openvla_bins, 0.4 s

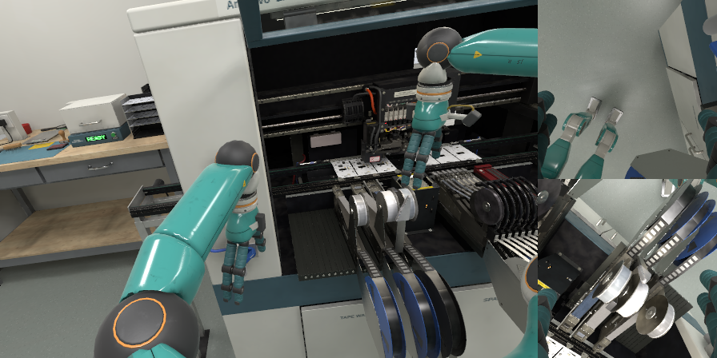R 336 -29 655, 14 87 48, -67 44 -60, 126, tips 0 -75 146, 12 74 147, -12 74 147. L -41 181 616, 5 90 43, 34 -42 84, 126, tips 0 75 145, 12 -74 147, -12 -74 147. Camera 574, -14 -87 -48

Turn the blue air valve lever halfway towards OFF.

128 128 128 128 128 128 255 128 128 128 128 128 128 128 128 128 122 127 158 121 99 120 255 128 128 128 128 128 128 128 128 128
